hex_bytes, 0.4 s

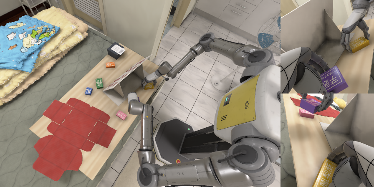R 186 1008 550, 1 99 -16, -98 -2 -21, 81, tips 11 3 134, 24 99 135, 6 100 135, -11 99 131. L 59 921 368, 11 99 6, 25 3 -97, 46, tips 14 -21 134, 25 -83 136, 7 -83 135, -11 -83 131. Base. Camera 1140, 10 90 43, 99 -11 0

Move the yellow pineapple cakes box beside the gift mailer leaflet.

8008008008008008003477F77357F87FD86E7F28008408017FF82C7FE800800800800800800B34800800800800800800800800800800800800800800800
